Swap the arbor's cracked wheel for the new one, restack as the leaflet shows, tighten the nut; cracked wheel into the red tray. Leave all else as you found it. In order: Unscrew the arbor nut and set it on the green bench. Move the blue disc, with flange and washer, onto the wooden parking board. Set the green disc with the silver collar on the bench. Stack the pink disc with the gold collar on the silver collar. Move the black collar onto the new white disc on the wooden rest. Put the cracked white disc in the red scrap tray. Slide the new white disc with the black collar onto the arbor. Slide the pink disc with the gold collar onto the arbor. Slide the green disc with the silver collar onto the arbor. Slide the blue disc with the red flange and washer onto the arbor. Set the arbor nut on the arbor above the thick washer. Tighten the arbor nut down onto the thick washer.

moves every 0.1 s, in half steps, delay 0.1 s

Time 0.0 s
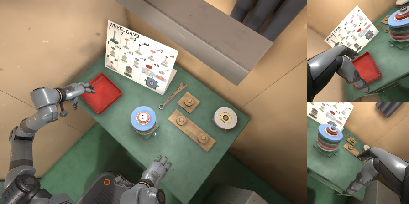C570 R493708253500600499564501577096t517487622i529606624m506607625r482607621e524688164 L408714336501600500436500423096t517513622i529394623m506393625r482393621e332728292

hold
Lm500502500
Lm500519499r501511502
Lm500544486r504542495
Li500501500m500556464r505563468
Lm500543457r504553450
Lm500519468r501525456
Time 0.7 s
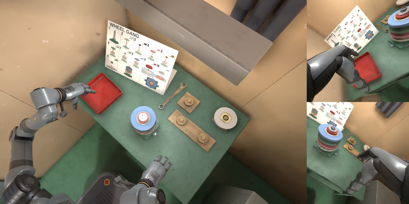C570 R493708253500600499564501577096t517487622i529606624m506607625r482607621e524688164 L408714336501600500436500423076t517513622i529395624m506446601r487448604e332728292

Lm500505486
Lm500502494r500501493
Lm500500495r500500495
Rm500498500 Lr500499496
Rm500481499r501490501 Lr500499497
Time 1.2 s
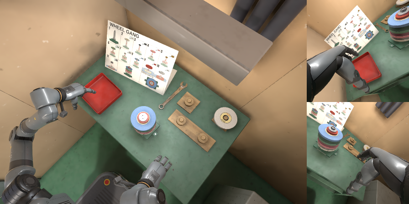C570 R493708253500600499564501577096t517487622i529606624m506607625r482607621e524688164 L408714336501600500436500423071t517513622i529395624m506456576r487461569e332728292

Rm500456486r504458495
Ri500499500m500444464r505437468
Rm500457457r504447448
Rm500481468r501475453
Rm500495486
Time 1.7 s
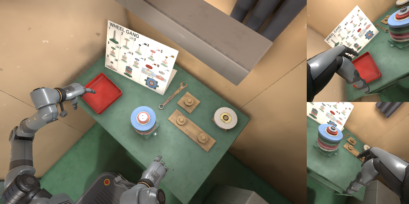C570 R493708253500600499564501577071t517487622i529605624m506546587r487541582e524688164 L408714336501600500436500423071t517513622i529395624m506456575r487460567e332728292

Rm500498494
Rm500500495r500500497
R500498500 L500498500
R500490500e500490500 L500490500e500490500
R500480500e500480500 L500480500e500480500
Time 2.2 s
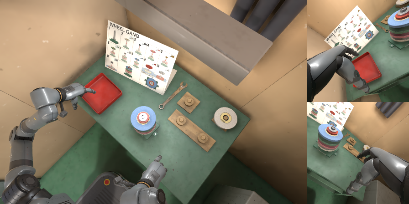C570 R493707253500600499564501577071t517487622i529605624m506544575r487540567e524688164 L408714336501600500436500423071t517513622i529395624m506456575r487460567e332728292

R500472500e500472500 L498472499e498472499
R498466499e500466500 L498466499e500466500
R498456499e500460500 L500456500e502460501
R500450500e499454502 L500448500e502452504
R500452500e499456502 L500452500e502454504
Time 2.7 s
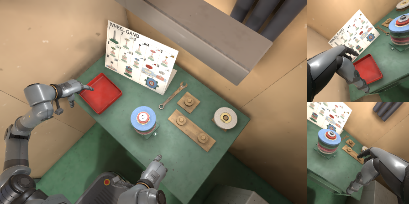C570 R493698253500600499564501577071t517487622i529605624m506544575r487540566e524680164 L408704336501600500436500423071t517513622i529395624m506456575r487460567e332720293

R501458498e500462500 L500458500e502460501
R501460498e500462500 L500460500e500460500
R500460500e500460500 L500458500e500460500
R500462500e500460500 L500462500e500462500
R500462500e500462500 L500464500e500464500
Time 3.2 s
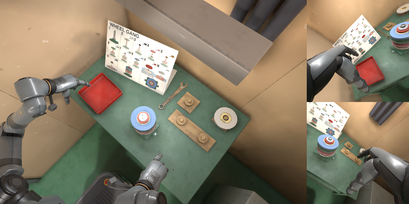C570 R493686253500600499564501577071t517487622i529605624m506544575r487540566e524669164 L408692336500600500436500423071t517513622i529395624m506456575r487460567e332708293

R500462500e500464500 L500464500e500464500
R500464500e500464500 L500462500e500462500
R500464500e500462500 L501462498e500462500
R498462499e500462500 L501462498e500462500
R498462499e500462500 L500462500e500462500
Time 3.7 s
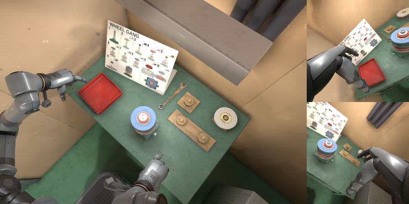C570 R493676253500600499564501577071t517487622i529605624m506544575r487540566e524658164 L408682336501600500436500423071t517513622i529395624m506456575r487460567e332698293

R500462500e500462500 L500462500e500462500
R500462500e500462500 L500462500e500462500
R500462500e500462500 L500462500e500464500
R500464500e500464500 L500464500e500464500
R500464500e500464500 L498464499e498464499
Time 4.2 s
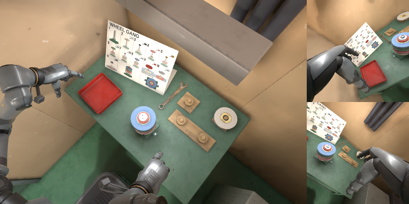C570 R493665253500600499564501577071t517487622i529605624m506544575r487540566e524648164 L408672336501600500436500423071t517513622i529395624m506456575r487460567e332687293

R500464500e500464500 L498464499e500464497
R500460500e500460500 L500460500e501460498
R500458500e500456500 L500456500e500456500
R500456500e500456500 L500456500e500456500
R498456499e500458500 L500458500e500458500
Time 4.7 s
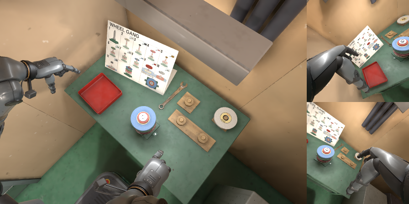C570 R493655253500600499564501577071t517487622i529605624m506544575r487540566e524637164 L408661336501600500436500423071t517513622i529395624m506456575r487460567e332677293

R498460499e500460500 L500460500e500460500
R500462500e500460497 L500460500e498460499
R501464498e500460497 L500462500e497460498
R501468498e501462496 L500470500e497464495
R500476500e500472497 L498478499e498476496
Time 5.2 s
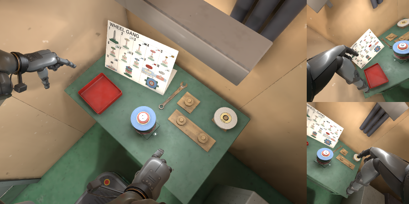C570 R493644253500600499564501577071t517487622i529605624m506544575r487540566e524626164 L408650336501600500436500423071t517513622i529395624m506456575r487460567e332666293

R500486500e500484500 L500488497e500486497
hold
L502498501
hold
hold
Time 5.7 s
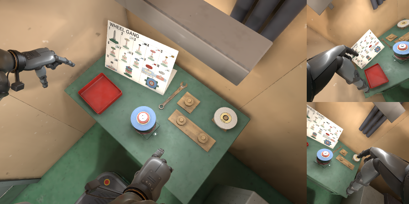C570 R493642253500600499564501577071t517487622i529605624m506544575r487540566e524622163 L408648336501600500436500423071t517513622i529395624m506456575r487460567e332662292

hold
R497500500
R493506502502500504500
R485516506504500514500
R473526509507502526500e500518490
R460534512510504539500e500522484
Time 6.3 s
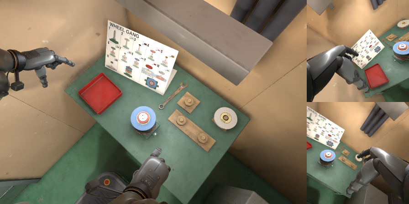C570 R490644254493600502564503577071t517487622i529605624m506544575r487540566e524624163 L408648336501600500436500423071t517513622i529395624m506456575r487460567e332662292

R447540512513508551500e500536477
R436540510513512564500e498540470
R427534511515518575500e495546468
R424524512513526587500e493552461
R429512510509534599500e489552453
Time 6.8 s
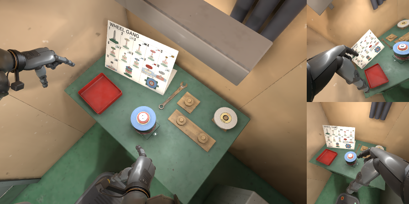C570 R472653258442580517564531571071t517487622i529605624m506544575r487540566e524633157 L408648336501600500436500423071t517513622i529395624m506456575r487460567e332662292

R443496511505540606500e484548446
R460482512502546611500e479548445
R484474513496552614500e477544441
R512474514491556618500e473540441
R540480514488558615500e471534436
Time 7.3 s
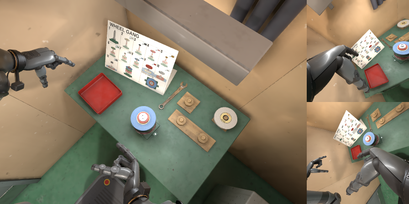C570 R460647263415499553530581549071t517487622i529605624m506544575r487540566e520646144 L408648336501600500436500423071t517513622i529395624m506456575r487460567e332662292

R561492510486560611500e469528440
R576506504487558604500e468524444
R582520499487554594500
R583530492487552584500
R577536487489546573500
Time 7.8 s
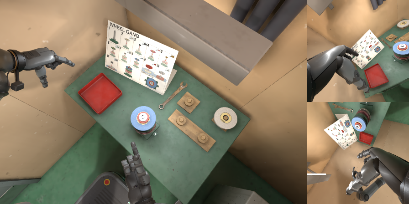C570 R481647265482454587467586539071t517487622i529605624m506544575r487540566e512652129 L408648336501600500436500423071t517513622i529395624m506456575r487460567e332662292

R564538484491538559500
R548532484494530543500
R533524488495522529500
R518512494498512516500
hold
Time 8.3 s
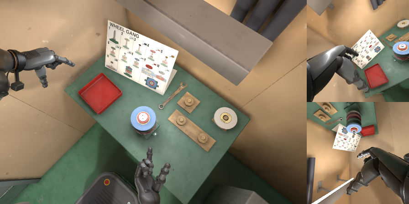C570 R496655261527462589445570546071t517487622i529605624m506544575r487540566e507653122 L408648336501600500436500423071t517513622i529395624m506456575r487460567e332662292

R500500500
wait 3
R503500500501502506500
R512502501502508514500
R520506503502514527500
R529512505502520540500e499514507
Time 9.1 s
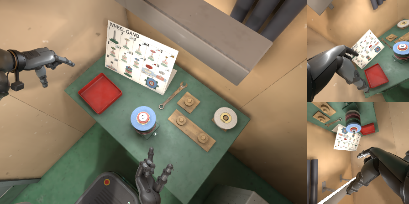C570 R498655262532463587443566549071t517487622i529605624m506544575r487540566e506654122 L408648336501600500436500423071t517513622i529395624m506456575r487460567e332662292

R535518504503526551500e501514508
R542524502506530563500e499518512
R544532499509536573500e497524513
R544542496511540580500e498528516
R541552494513542587500e496530518
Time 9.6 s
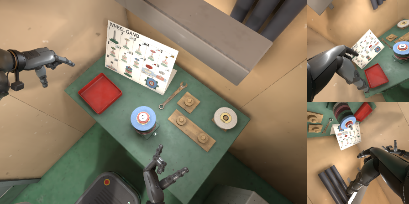C570 R509662262567485573433530568071t517487622i529605624m506544575r487540566e506659124 L408648336501600500436500423071t517513622i529395624m506456575r487460567e332662292

R536560493517546592500e497530520
R526568490520550594500e496532525
R516574487521554593500e496534528
R508576486523556594500e495534529
R503566490525560594500e497534539
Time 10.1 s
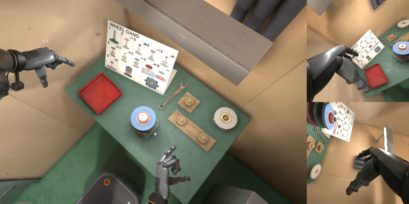C570 R518681258581543540471470591071t517487622i529605624m506544575r487540566e504668130 L408648336501600500436500423071t517513622i529395624m506456575r487460567e332662292

R496542505522560589500e503536558
R487512520512550578500e507534575
R471496528502538568500e510526581
R456490527495528558500e511518580
R447490522492518549500e507512575
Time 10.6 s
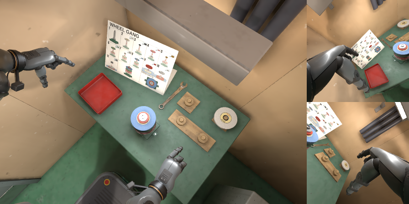C570 R514692259542589517545463581071t517487622i529605624m506544575r487540566e505677146 L408648336500600500436500423071t517513622i529395624m506456575r487460567e332662292

R442488515488512544500e505508568
R443488508487508536500e503504561
R448488505488504529500e502500550
R458490502488502521500e502500540
R470492502492500514500e502498530
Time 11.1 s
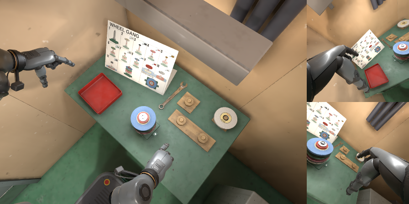C570 R498690263507600505564492577071t517487622i529605624m506544575r487540566e507679162 L408648336501600500436500423071t517513622i529395624m506456575r487460567e332662292

R482496501494500508500e499500517
Re499498507
hold
hold
hold
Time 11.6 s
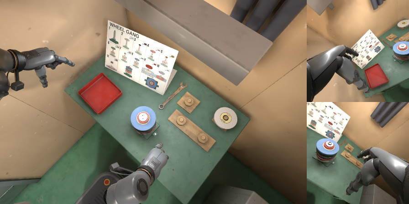C570 R493689263500600500564500577071t517487622i529605624m506544575r487540566e507678167 L408648336501600500436500423071t517513622i529395624m506456575r487460567e332662292

hold
B508500496
B522500489
B537499481
B547499476
B552499474
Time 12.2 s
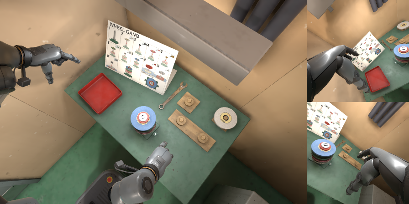C570 R500688265501600500566499575071t517487622i529605624m506544575r487540566e512678170 L416647340501600500434501425071t517513622i529395624m506456575r487460567e341662301

R508502503 B550499476
B541499479
R492494491 B527500487
R489494491 B512500496
hold
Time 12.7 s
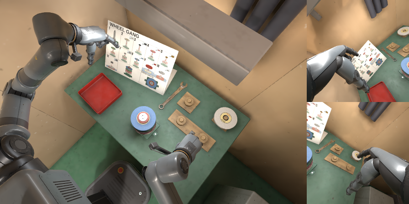C570 R525689275500600499572501569071t517487622i529605624m506544575r487540566e526678177 L448649358500600499428499431071t517513622i529395624m506456575r487460567e366662322

hold
hold
hold
hold
hold
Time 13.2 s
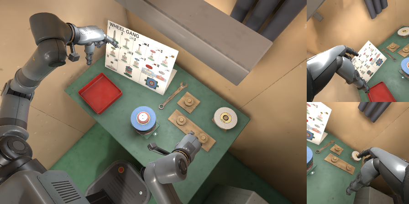C570 R523689275500600500572500569071t517487622i529605624m506544575r487540566e526678178 L446648357501600500428500431071t517513622i529395624m506456575r487460567e366662322

hold
hold
L511524483500524500500e477500490
L528550468500548500500e472510481
L534564460500560500500
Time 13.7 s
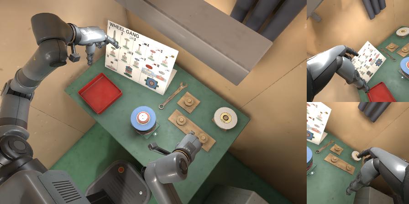C570 R523689275500600500572500569071t517487622i529605624m506544575r487540566e526678178 L447650356500600500423500436071t517513622i529395624m506456575r487460567e365662322

L535570456500566500500t500497501i499508502
L537572453500570500500t500492502i499513502
L537570453498570499500t500488501i499516498
L537572453498568499500t500490501i499511495
L536572454500568500500t500490498i499510489
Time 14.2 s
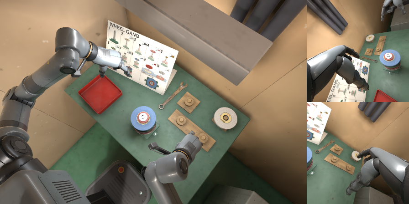C570 R524689275500600500572500569071t517487622i529605624m506544575r487540566e526678178 L457668344500600500400500492057t517506624i528408625m506456575r487460567e364669317

L536570454500568500500t500490492i499511486
L536570454500570500500t500488486i499511489
L536570454500570500500t500489486i499510494
L536570454500568500500t500489491i499508499
L536570454500568500500t500489496
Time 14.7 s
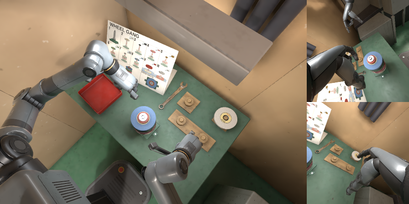C570 R524689275500600500572500569071t517487622i529605624m506544575r487540566e526678178 L467688331500600500416500554030t517487612i526426609m506456575r487460567e372673318

L536570454500568500500t500499500i500502500
L536570454500568500500t500493498i499508497m500500498r500500498
L536568454500568500500t500498500i500501500m500501500r500500499
L533562458500562500500t500497499m500500501r500500501
L527552465500552500500t500498499i500501500m500500501r500500501
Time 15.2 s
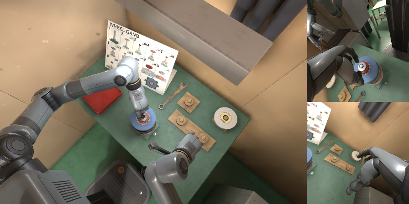C570 R524689275500600500572500569071t517487622i529605624m506544575r487540566e526678178 L477707318500600500465500594015t517477607i526435607m506456574r487460566e389676320

L516532480500532500500t500499500i500498500e532492508
L506512492e509486512
Le497490508
L497498500501500498500
hold
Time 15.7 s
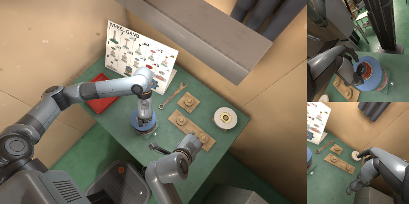C570 R524689275500600500572500569071t517487622i529605624m506544575r487540566e526678178 L481715313500600500490500600015t517476608i526432608m506456575r487460567e397674321

L500500500
L502502501
L503512500500506500500t500497499i500502499m500500499r500500499
L504522498500510500500t500499500i500501500m500500501r500500499
L503522500t500498500i500502500m500501500
